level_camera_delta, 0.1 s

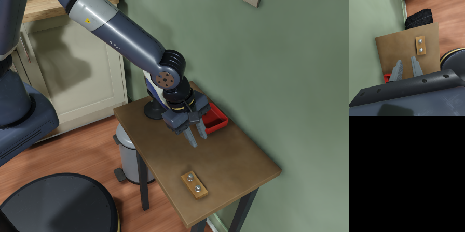R 79 585 506, 37 93 -8, -75 24 -61, 26. Camera 752, 2 71 71, 100 -3 0

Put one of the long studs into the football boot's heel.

R492537479504507522500
